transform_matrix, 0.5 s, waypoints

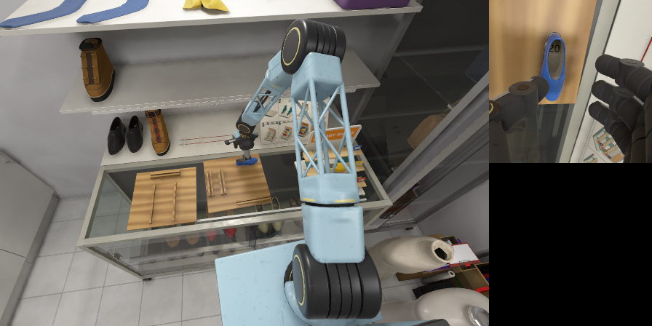R 779 35 1026, 25 3 -97, 96 9 25, 47, tips 0 -36 176, 30 35 178, 0 34 178, -30 34 178. Base. Head -12 53. Camera 13 188 1960, 59 -12 -80, -20 -98 0
matrix: -0.090 0.965 0.248 0.779 0.996 0.087 0.026 0.035 0.003 0.249 -0.969 1.026; gripper: 0.047; thumb: 0.000 -0.036 0.176; index: 0.030 0.035 0.178; middle: 0.000 0.034 0.178; ring: -0.030 0.034 0.178
base: 0.000 0.000 0.000
head: -0.205 0.930

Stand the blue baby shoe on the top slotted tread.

matrix: -0.138 0.960 0.244 0.776 0.990 0.132 0.038 0.036 0.004 0.247 -0.969 0.942; gripper: 0.048; thumb: 0.000 -0.037 0.176; middle: 0.000 0.035 0.178
